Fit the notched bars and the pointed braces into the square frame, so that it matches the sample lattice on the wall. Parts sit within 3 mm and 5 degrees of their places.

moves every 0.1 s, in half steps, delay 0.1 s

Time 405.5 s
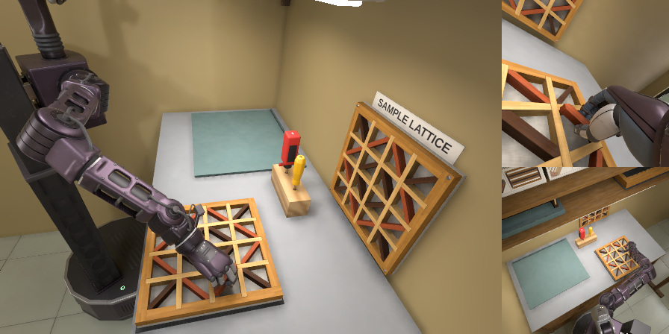C537 R497641328524597491582475449008t513529605i520550605m506549606r491535548l482535544e413566356

R498502498492500506500
R500504504488500508500
R500504506494500508500
R500502504502500510500
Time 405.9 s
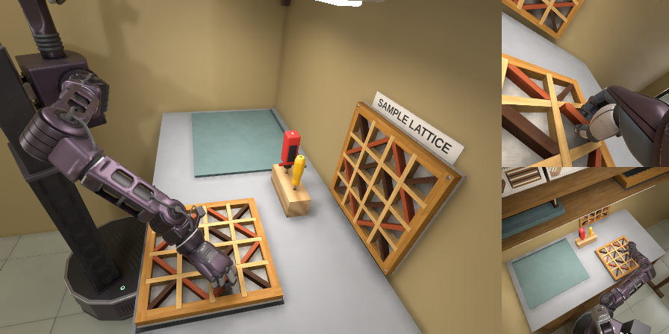C537 R496642328521597487583475450008t513529605i520550605m506549606r491535548l482535544e415566357

R500500500508500516500
R504498500512500522500
R506498500512500520500
R506500500510500516500
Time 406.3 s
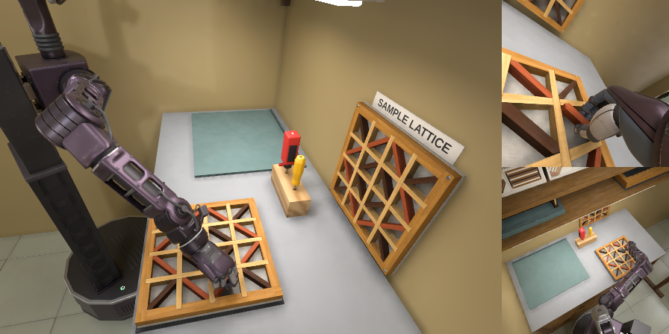C537 R496643328513599490585483450008t513529605i520550605m506549606r491535548l482535544e424559362

R504500500510500514500
R500506502508502512500
R498510502
R498512502500500502500
